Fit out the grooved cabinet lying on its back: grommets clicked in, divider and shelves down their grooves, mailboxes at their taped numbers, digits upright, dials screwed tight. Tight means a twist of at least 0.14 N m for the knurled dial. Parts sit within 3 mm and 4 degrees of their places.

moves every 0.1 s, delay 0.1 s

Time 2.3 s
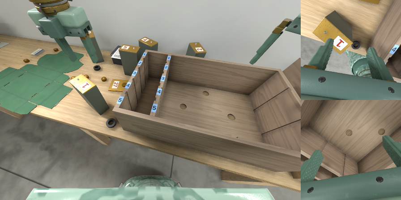C555 R581548303500600499441500581110e631520258 L444555326500600500599500488062e390514282 E500554

R530520523501539499500 L462525525501506500500
R525516519501532499500 L462525525501506500500
R519512514501524500500 L462526526501507500500
R510507508500513500500 L463527525501508501500
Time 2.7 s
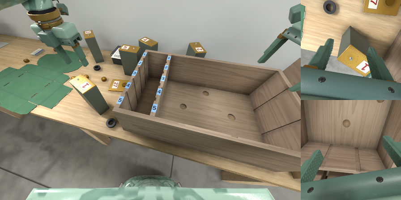C555 R594556312500600500494500600110e633526257 L428566337501600500598499479062e385524281 E500554

L466530523500508501500
L474536518500507500500
L482541513501505500500
L491537507501504500500
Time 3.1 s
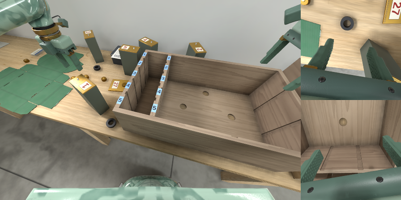C555 R596558314500600500505500600110e633527257 L414580347500600499595499468062e385534282 E500554

L498529502501503500500
L501516500501502500500
hold
hold
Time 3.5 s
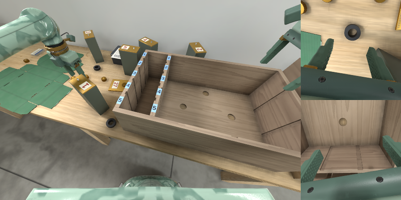C555 R596558314500600500505500600110e633527257 L411592349500600500593500463062e385541282 E500554

hold
hold
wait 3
L501511499
L502523499
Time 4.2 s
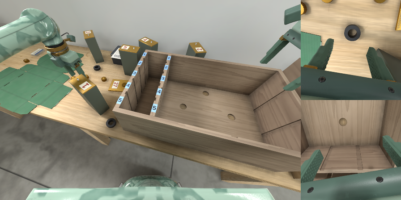C555 R596558314500600500505500600110e633527257 L411593349500600500593500463062e385541282 E500554

L502530499
L502529499
L501525499
L501520499
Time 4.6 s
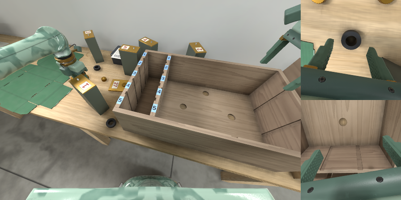C555 R596558314500600500505500600110e633527257 L412605348500600500593500463062e385546282 E500554

L501517499
L500515499
L500508499
hold
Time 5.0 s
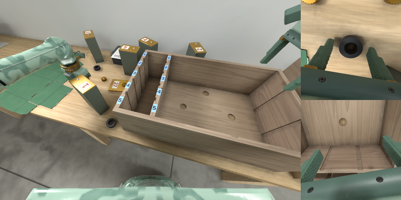C555 R596558314500600500505500600110e633527257 L412613348500600500593500463062e386550282 E500554

L500499500
hold
L500500500500500500460
L500499500500500500460
L500499499500500500460
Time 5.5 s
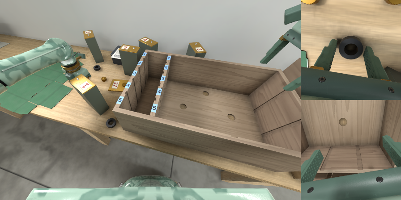C555 R596558314500600500505500600110e633527257 L412613348500600500593500463041e386551282 E500554

L500499499500500500490
L500497500500500500490
L500485500500500500490
L500470500
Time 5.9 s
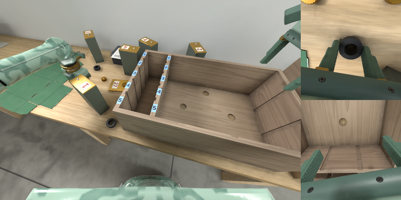C555 R596558314500600500505500600110e633527257 L412612348500600500593500463041e386550282 E500554

L500457499
L500450499
L500448499
L500447500
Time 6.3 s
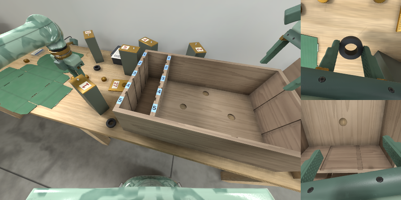C555 R596558314500600500505500600110e633527257 L412593348500600500593500463041e385543282 E500554

L500446500
L500448500
L500454499
L500462499
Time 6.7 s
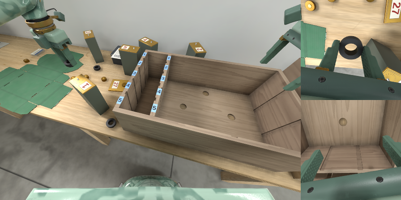C555 R596558314500600500505500600110e633527257 L412570348500600500593500463041e386532283 E500554

L500478500
hold
hold
L500500499
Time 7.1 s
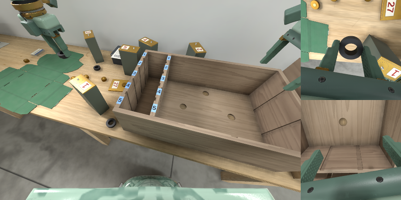C555 R596558314500600500505500600110e633527257 L412563348500600500593500463041e388526283 E500554

hold
B495495498
B486486495
B476478492
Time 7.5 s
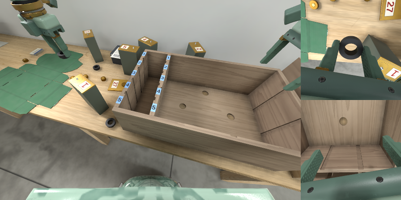C555 R596558314500600499505501600110e633527257 L412563348501600499593499463041e387526283 E500554

L503496497501500501500 B470472490
B468470489
B470472490
B475477492
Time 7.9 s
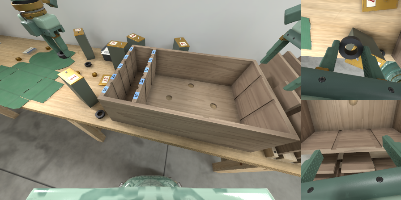C555 R596558314500600500505500600110e631527259 L412563348500600500593500463041e385526285 E500554

B484485495
hold
hold
hold
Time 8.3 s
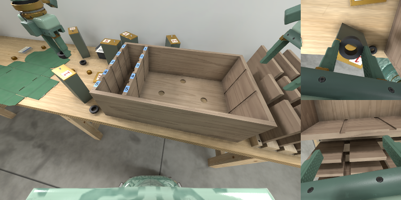C555 R596558314500600500505500600110e633527256 L412563348500600500593500463041e387526283 E500554

hold
hold
hold
hold
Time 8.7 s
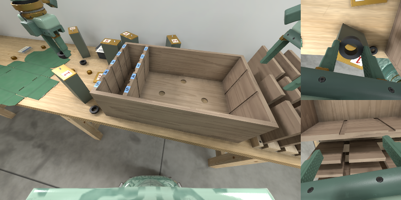C555 R596558314500600500505500600110e633527257 L412563348500600500593500463041e387526283 E500554

hold
hold
L514499498
L528500497
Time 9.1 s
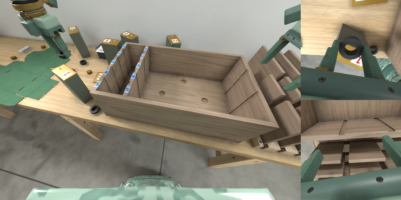C555 R596558314500600500505500600110e633527257 L413563348500600500593500463041e387526283 E500554

L541499496
L550499495
L554500494
L555500495
